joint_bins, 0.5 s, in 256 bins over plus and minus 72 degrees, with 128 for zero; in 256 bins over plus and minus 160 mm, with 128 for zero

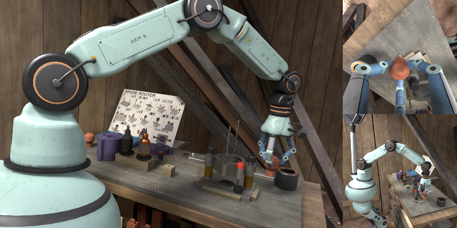R joints 58 50 69 8 57 -156, 314 -538 148, 0 -1 -100, -7 100 -1, 36, tips 0 -27 145, 22 12 145, -23 13 145. Torso joints 277. Base. Camera -543 -317 422, 97 13 -18, 15 -98 9

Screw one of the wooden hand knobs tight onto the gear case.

128 128 128 128 128 234 39 128 128 128 128 128 128 128 128 129 128 128 128 128
